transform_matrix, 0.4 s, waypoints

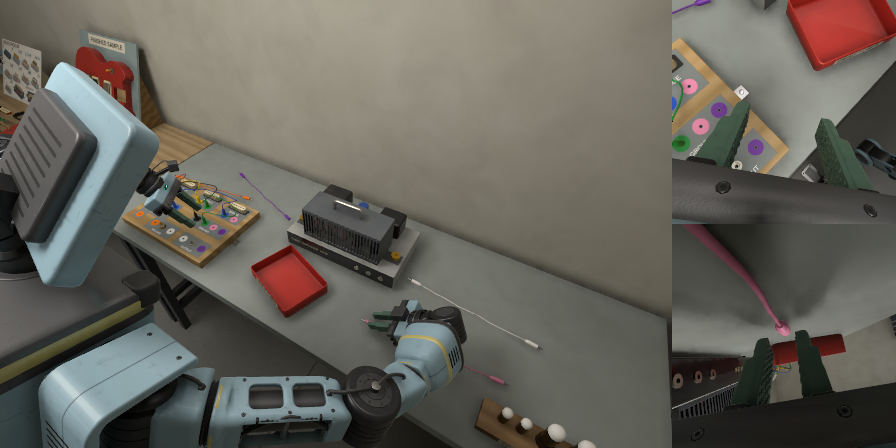R 517 -390 26, -7 83 -56, -100 -8 -1, 22. L 437 165 198, 34 -47 -81, -82 -57 -1, 60. Base. Camera 55 -575 864, 60 40 -70, 55 -84 -1
right matrix: 0.051 -0.997 -0.065 0.517 -0.554 -0.083 0.828 -0.390 -0.831 -0.006 -0.557 0.026; gripper: 0.022
left matrix: 0.464 -0.819 0.337 0.437 -0.669 -0.574 -0.473 0.165 0.581 -0.006 -0.814 0.198; gripper: 0.060
base: 0.000 0.000 0.000

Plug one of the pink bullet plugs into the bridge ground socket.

right matrix: 0.055 -0.997 -0.061 0.516 -0.566 -0.081 0.821 -0.386 -0.823 -0.010 -0.568 0.011
left matrix: 0.460 -0.823 0.333 0.436 -0.674 -0.568 -0.472 0.165 0.578 -0.008 -0.816 0.198
